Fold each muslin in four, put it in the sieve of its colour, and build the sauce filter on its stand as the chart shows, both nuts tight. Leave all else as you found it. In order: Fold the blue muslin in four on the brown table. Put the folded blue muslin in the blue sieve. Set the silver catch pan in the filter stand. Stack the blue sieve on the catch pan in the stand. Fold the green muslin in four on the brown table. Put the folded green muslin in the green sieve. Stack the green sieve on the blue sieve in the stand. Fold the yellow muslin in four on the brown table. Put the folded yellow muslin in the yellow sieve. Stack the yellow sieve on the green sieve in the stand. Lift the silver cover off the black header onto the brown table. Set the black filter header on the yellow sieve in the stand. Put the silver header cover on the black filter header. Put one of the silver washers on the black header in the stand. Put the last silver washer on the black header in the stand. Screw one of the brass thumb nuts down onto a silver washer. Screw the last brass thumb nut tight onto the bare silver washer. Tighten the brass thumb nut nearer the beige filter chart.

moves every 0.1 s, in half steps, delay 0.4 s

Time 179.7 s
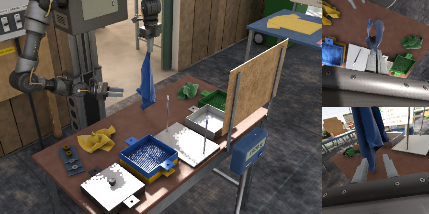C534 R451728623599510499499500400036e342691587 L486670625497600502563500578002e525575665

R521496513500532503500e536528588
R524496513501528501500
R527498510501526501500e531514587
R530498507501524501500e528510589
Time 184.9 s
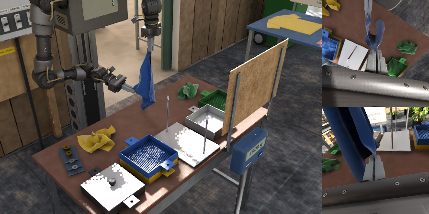C534 R465726624590525463463498407002e352703616 L487671627498600501547500588002e527576667

R480486488503470520500 L507504518500468497500
R480484486498472524500 L507506518501468499500e507498510
R482482484497472525500 L505506520500470500500
R483480483495472524500 L505508520500470500500
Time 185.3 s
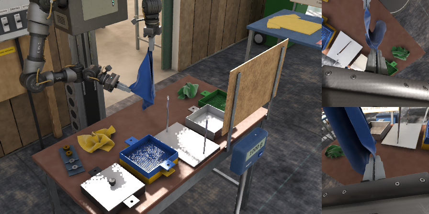C534 R460724622591537484483499401002e346696596 L488671631499600500526500597002e529577669

R485480481495472524500 L505510523500472500500
R486478480494472525500 L507512521500470500500
R488476479495472527500 L507514521500470500500
R489476480495472527500 L507514521500470500500
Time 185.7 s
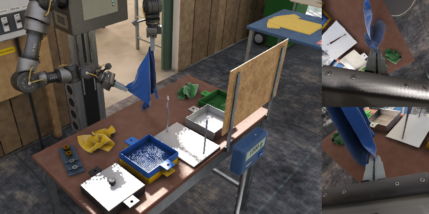C534 R456721619586551501503498400002e346686577 L489672634500600500504500600002e531577671

R489476483495474527500 L505514523500472500500
R490474484495474527500 L507514524500472500500
R492474489495472527500 L505516523500470500500
R494474491494472528500 L505516523500470500500
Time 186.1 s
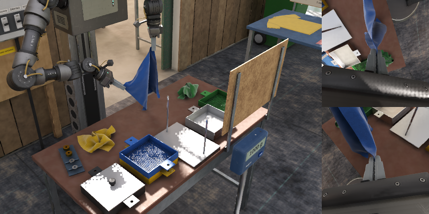C534 R453716615575564514522496402002e353671557 L490675638500600500484500599002e533579673

R494474494490476530500 L505516520500474500500
R497472494487480530500e625398488 L505516520500478500500
R499470496483482528500e626400500 L504518518501480501500
R499468496481482529500 L504518518500482500500
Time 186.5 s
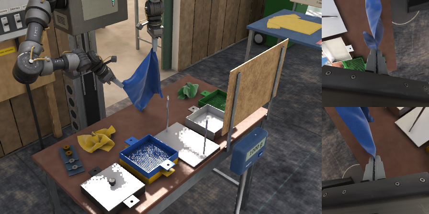C534 R451711612560576523539497408002e370651544 L491678643500600500465500594002e536582675

R499468496480482528500 L504518518500482500500
R497466494478484529500 L503520520500482500500
R496466496480484528500 L504522518500482500500
R497464497480484528500 L504522518500482500500e506512506
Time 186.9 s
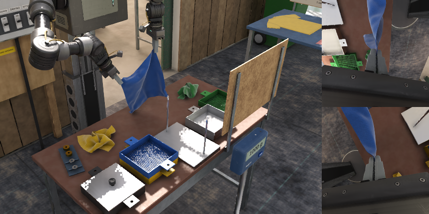C534 R450706610542588524552498415002e391632540 L492681646500600500450500587002e538585677

R497462497480482528500 L504522516500480500500
R496462496481484527500e569416548 L503520517500482500500
R494466494484488524500e553424543 L501518513500484500500
R496474496488490517500e538440536 L501514510500488500500
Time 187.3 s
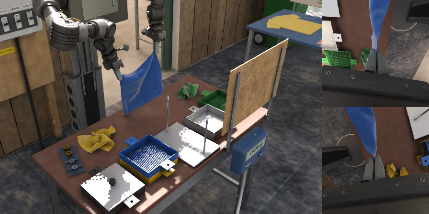C534 R449699609523596514561497421002e411615545 L493685650500600500440500580002e539588678

R499486499493494510500e524468524
Re510486510
hold
hold
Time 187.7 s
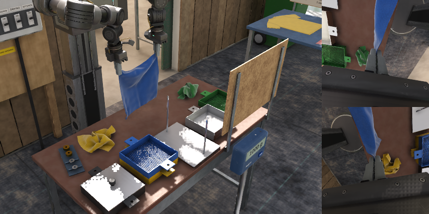C534 R449692607505600503570499428002e424600554 L494689653500600500431500572002e540591679

L499500501
R499500501
hold
hold
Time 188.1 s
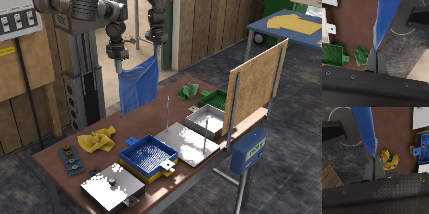C534 R449690607500600500571500430002e427596557 L494690654500600500429500570002e541592679

hold
hold
hold
hold
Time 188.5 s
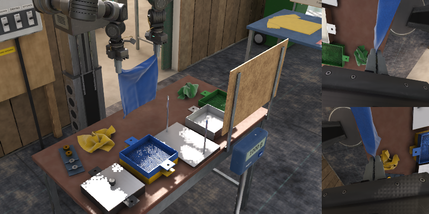C534 R448690607500600500571500430002e427596557 L494690654500600500429500570002e541592679

hold
hold
hold
hold
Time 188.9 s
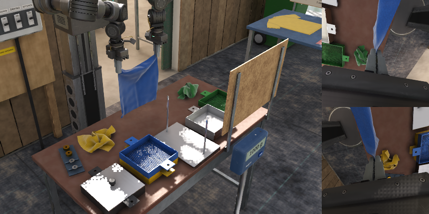C534 R448690607500600500571500430002e427596557 L494690654500600500429500570002e541592679

R493500504 L496500504
R484500507 L489500511
R474500511 L480500517
R469502511500498500500 L477500519
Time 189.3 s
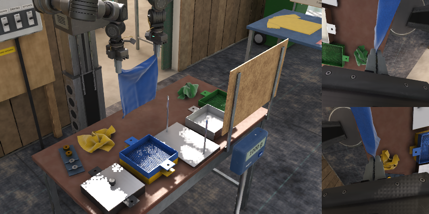C534 R448690607500600500571500430002e427596557 L494690654500600500429500570002e541592679

R470502509 L480502517
R476504504 L484504513
R484506498501500501500 L490508504
R492512494 L494512500
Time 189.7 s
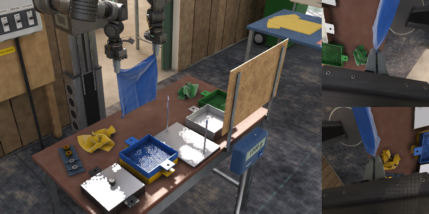C534 R446690608500600500571500430002e427596557 L492690656500600500429500570002e540592678

R493520493 L497520497
R493528490 L499526496
R493532490 L499532496
R497534491 L500534494
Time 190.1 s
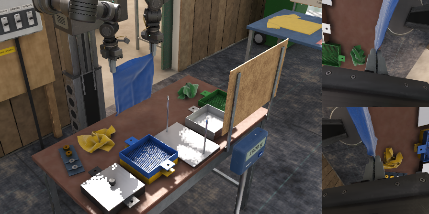C534 R441691610500600500572500430002e427597556 L488691658500600500429500570002e539593676

R499532493 L503534494
R503530492 L509530494
R510530487 L513530493
R516530485 L517528486
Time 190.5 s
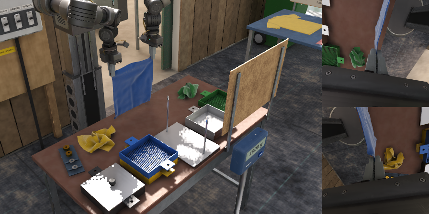C534 R440696608500600501572501430002e425602554 L488696657499600500429500570002e539598674

R519528479 L521528482
R522528476 L524526479
R524528473 L526528478
R524526473 L527528476
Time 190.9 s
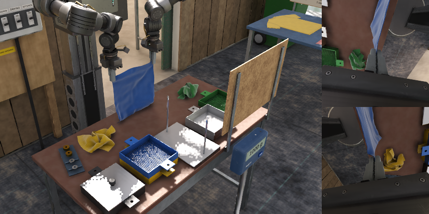C534 R441702606500600501572501431002e425608553 L489702656499600500429500570002e539604674

R523526475e497512500 L527526476
R522526476 L526526481
R522524476 L526524481
R520524478 L523526481
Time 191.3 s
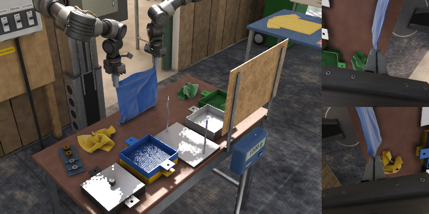C534 R445708602500600501572501430002e423613552 L493708651499600500429499570002e541609675

R522526476 L524524479e500512500
R522526476 L524524479e500512500
R522524476 L526524478e500512500
R522522476 L524524479e499514499
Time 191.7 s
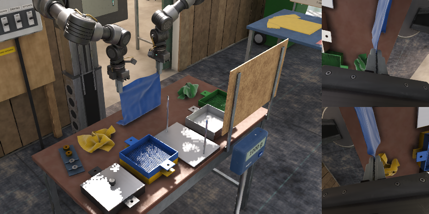C534 R450713598500600501572501430002e422615551 L498713647499600500429500570002e541613677

R522522476 L524524479e499514499
R523522475 L526522478e499512499
R523522475 L526520478e497510497
R523522475 L526520478e496506493
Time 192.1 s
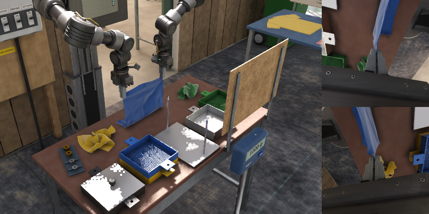C534 R454718594500600501572501430002e421619551 L502718643499600500429500570002e541616677

R523520475 L527520479
R523520475 L526520478
R524518473 L527518476
R524518473 L527518476
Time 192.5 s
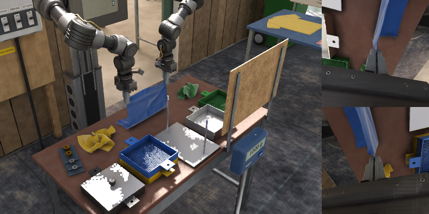C534 R459722589500600501572501430002e422621552 L506722638499600500429500570002e540618676

R524518473 L529518478
R523516475 L527518476
R520514478 L523514481
R514510483 L517510486
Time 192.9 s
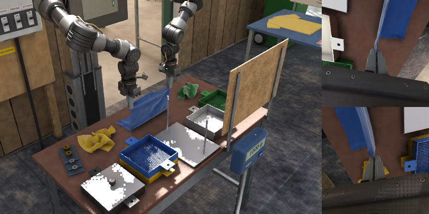C534 R463726585500600501572501430002e423624553 L511726634499600500429499570002e539620674

R509504489 L510504493
hold
hold
hold
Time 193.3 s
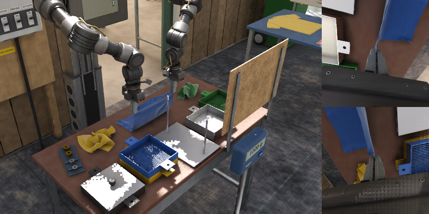C534 R468730580500600501572501430002e424626555 L516730629499600500429499570002e538623673

R500500500
R499500501 L503500503
R494502506497500500500 L498502507497498497500
R489506511494500497500 L491506511496498496500
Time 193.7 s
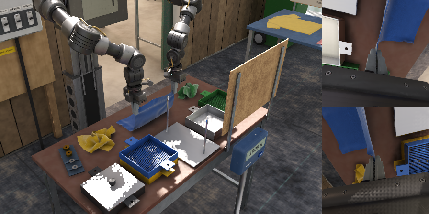C534 R469730579500600501572501430002e424626555 L517730628499600500429500570002e537623672

R483510514493500496500 L486510517496500493500
R479512518493500496500 L483512520496500493500
R477514519494500494500e496506499 L480514520496500493500
R477514519493500493500 L480514520496498493500
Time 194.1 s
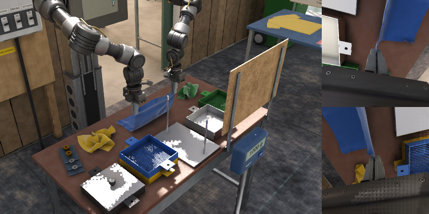C534 R468731580500600500572500430002e424626555 L516731629500600499428501570002e538624673

R477514517492500494500 L480514520493500493500
R479514518490500493500 L480514520492500491500
R477514517492500491500 L480516520490500490500
R477514517490500490500 L480516520492500489500e496512496
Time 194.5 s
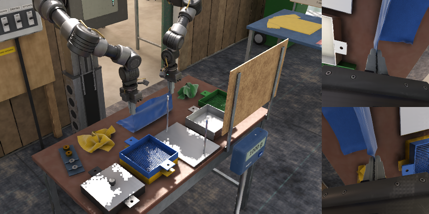C534 R465734583504600496572494431002e423628555 L513733632504600496428506570002e538626674

R477516517492500491500 L479514518493500490500
R479516515490500493500 L480514517492500491500
R480516514490500493500 L481516518492498491500
R481518515492500491500 L483520520492500491500e497540514
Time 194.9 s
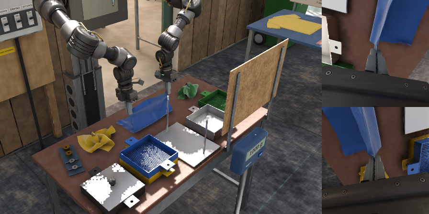C534 R461736587510599490571486431002e422631555 L508736635510599490429514569002e538629675

R483520517492500491500 L486522520493500490500e497546517
R483522517492500491500 L484522518493500490500e493548515
R483522517490500493500 L486522517493500490500e489538506
R483524514490500493500 L486524517492500491500e489532503
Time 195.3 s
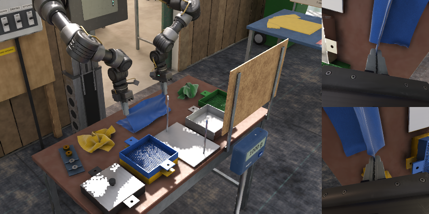C534 R456740590515598485570478432002e422635556 L504739639516597484430522568002e537633675

R483524514492500491500e488546514 L487524515492500491500e489534506
R484524513492500491500e480552511 L486524514492500491500e488546520
R484524513492500491500 L486524514492500491500e487550524
R486524511490500490500 L487526515490498490500
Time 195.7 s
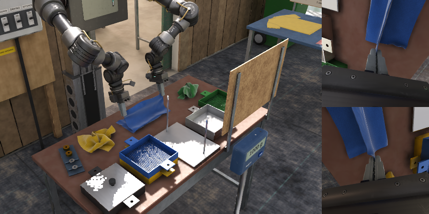C534 R453744593521596479569471434002e422641558 L501744642521595479432530567002e535641677

R487526513490502490500e480550517 L490526515490498490500
R489526511490502490500e474552517 L490526513492500489500
R487528510489500491500e479548518 L489526511492500489500e487542521
R487526507489500491500e490534518 L490526510490500490500e488540528
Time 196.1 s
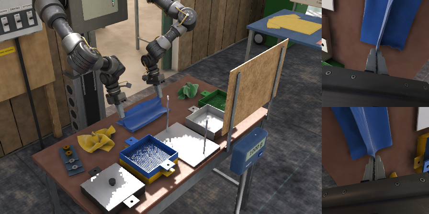C534 R450749596526593474567463435002e419649560 L498749645526593474433537565002e533649680

R489528508490500490500 L491528514490500490500e487530515
R491524508490500490500 L494526511490500490500
R493522507493500493500 L494522508493500493500
R493514504496500496500 L496514504496500496500
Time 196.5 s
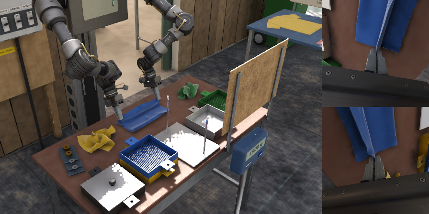C534 R448754598532589468564455438002e416658563 L496754647533589469436545562002e530657682

hold
R499502499
hold
hold
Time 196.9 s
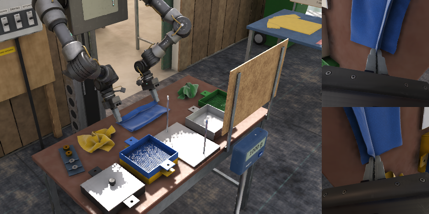C534 R446758600537585463561448441002e416663567 L494758649538585463439552559002e527661682

hold
R499502499499500499510 L500502500500500497510
R500502500497502497500 L499502501499500496500
R500502500496502496500 L496502504496500496500
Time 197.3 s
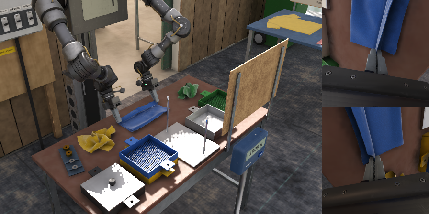C534 R446759600538585463561447441002e416663567 L494759649538585463439553559002e527661681

R499502504496500496510 L493500504496500496505
R494500508 L489500508
R489498511499500499500 L486498511
R484496515 L484496515
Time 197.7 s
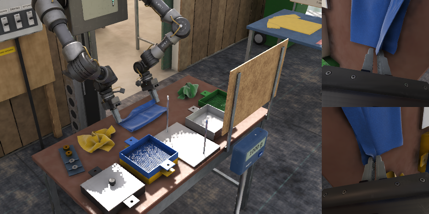C534 R446759600539584462560446441012e416663568 L494759649539584462440554559012e526662681

R481492518501500501506 L481492518501500501505
R483486517508500509500e456524492 L480486514508500509500
R489478511515500516504e452518485 L481478510515500516504e512536589
R491470506520500520500e455512482 L487470507520500520500e497550600
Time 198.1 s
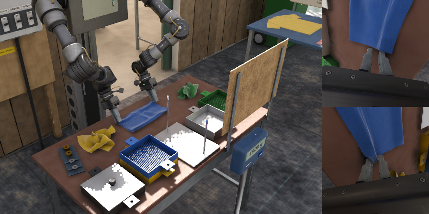C534 R445759601540583461559444442016e415666569 L492759651540583461441556558016e525664682

R493464504520500520500e479496484 L491464506520502520500e481548566
R494462500518494521500e507474479 L496462501520500520503e486518508
R497464497515486521500e529448472 L497464497518500519500e508474453
R503470489512478521504e536434465 L499468493518498516503e522448434
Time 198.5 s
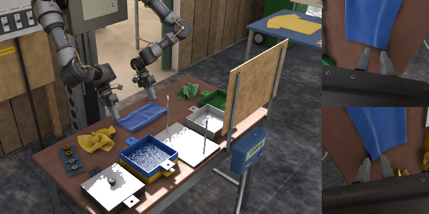C534 R442756604534588467563452438026e407670567 L488756653534588467437547562025e527669693

R510472485511472523500e536426465 L500470492517500514500e526442441
R516472482511470523500e527430468 L500472489515500516503e525442451
R520474478510470521500e516442473 L500474489515500516500e525442459
R522478476510474519500e507456479 L502478487515500516500e520448466
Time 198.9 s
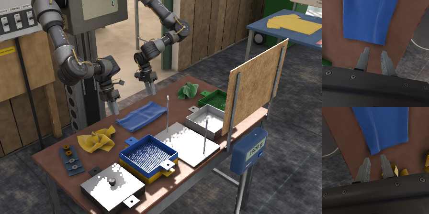C534 R441748604523595479572469438030e406666563 L487749654522595478432531567031e525672698

R520484478508480514500e506466486 L502482487513500513500e514458475
R514492486507488510503 L502490490508500509500e510474485
hold
L500500500500500500503
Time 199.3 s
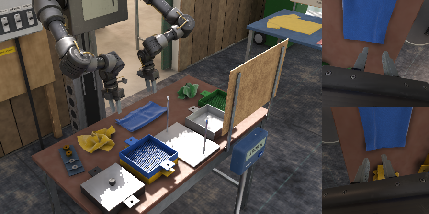C534 R444743600511599489587485453030e412653557 L487743652511599489429516569034e530661688

hold
hold
hold
hold
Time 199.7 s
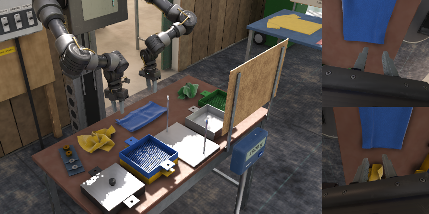C534 R446742598506600494591492459033e413648555 L487742650506600494429509570034e532655685

R500500503500506500500 L503500494501506501500e504490496
R501500507500514500500 L507500487503512503500e506482492
R503500511503524500500 L512500480503520503500e509470483
R505500514503532500503 L513500473504526504500e509464477
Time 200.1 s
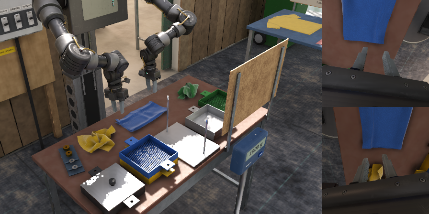C534 R446742598506600493591492459033e413648555 L487742651507600494429510570037e532656685

R505502517504536501500e518498510 L513500470504530504500e506468477
R505502517504536501500e527490513 L512500469504530504500
R508502517504536501500e522492512 L510500470504530504500
R510500519503536500500 L509500472506530506500
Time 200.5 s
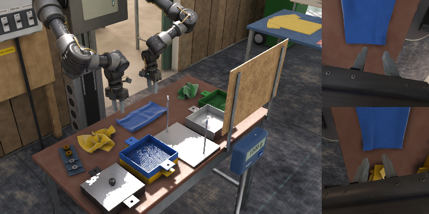C534 R447742599505600494585492449033e413649556 L489742648505600495436507576037e533652683

R508500520503536500500 L509500472506530506500
R507502518504538501500 L507500470504530504500
R510502519504538501503e518498513 L505500470504530504500
R510504519504536501500e525490514 L503502472504530504500
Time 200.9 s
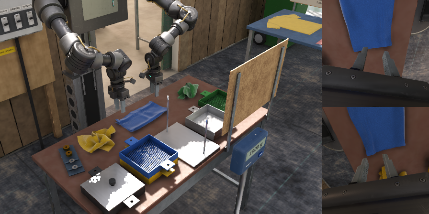C534 R448742603503600495570494429036e417648558 L491742642501600497453503588037e534648679

R512502519503536500500e522492514 L505502473504530504500
R511502520504536501500 L503502475504530504500
R514502520504534501500 L502502473504528504500
R512504519503536500500 L499502473504528504500
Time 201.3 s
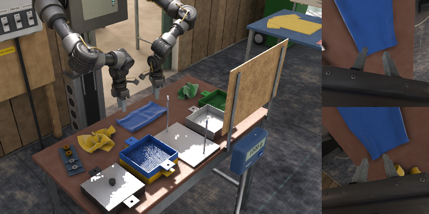C534 R450743606502600497550497413039e420650560 L492742636497600501472498596037e532645675

R514504520503536500500 L499502473503530506500
R515504521500536500503 L496502473503532509500
R519506523500536500500e525502523 L495506472501532510500
R521508527500536500500e532494524 L491508467500532508500
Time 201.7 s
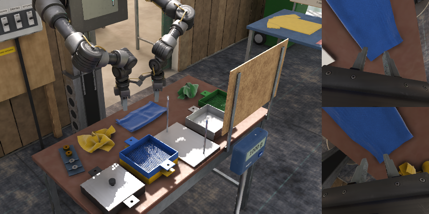C534 R453743610500600499527499404039e423649563 L493743631495600505492495600037e529644670

R522510526500536500500e528498526 L492508466500532508500
R522510526500536500500 L488508464500532508500
R522512526500536500500 L488512464501532510500
R522514526500536500500 L486514466501532510500
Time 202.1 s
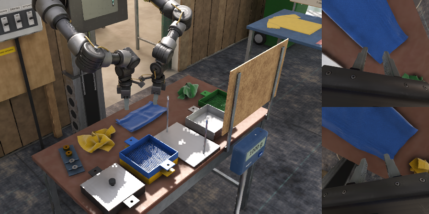C534 R456744614500600500502500400042e425652567 L492744625490599508514493599037e526643664

R521516524500536500500 L488514467498532510500
R521516524500536500503 L488516473498530510500
R518518521500536500500 L489518477500532508500
R515518519500536500500 L489518480500532508500
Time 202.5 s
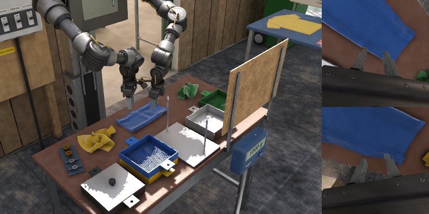C534 R460747620500600500478500402042e430653572 L490746618486598511536494593037e520643658

R513520513500534500500 L492518483500528508500
R510522510499530499500 L493520487501522507500
R508526509499524499500 L494524491500514503500
R506528509501518499500 L496528496
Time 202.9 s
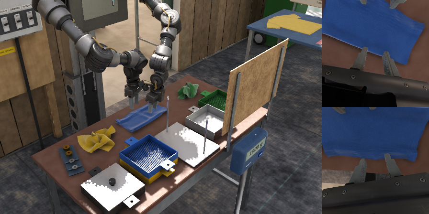C534 R464750624499600500454499411045e432657578 L488749613483597515555498583037e511644652

R504528504500512500500e498512510 L499526499
R501522501500508500500e500508508 L499520499
R503512500 L500510497
R500504500
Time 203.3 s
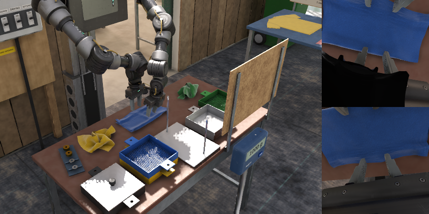C534 R466755626500600499438499421045e432661582 L486753611481597517566500575037e503646647

hold
hold
hold
R501504501 L500504500
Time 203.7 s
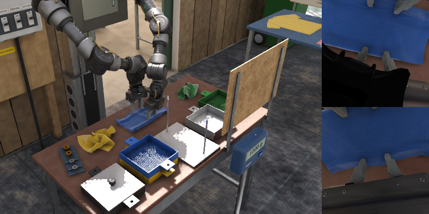C534 R467758626500600500434499425045e432663584 L486757610481597517566500575037e499650647

R501508501 L500510500501500501504
R501510501 L500514500
R500510500 L500514500500500500506
R500510500501500499500 L500512500
R500510503 L500512500
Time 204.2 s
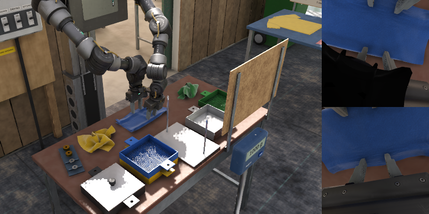C534 R467759627500600500434500425045e431664584 L486757610481597517566500575037e499650646

Re491510503
R500502500500500500497 L500504500
R499500499499500499496
hold
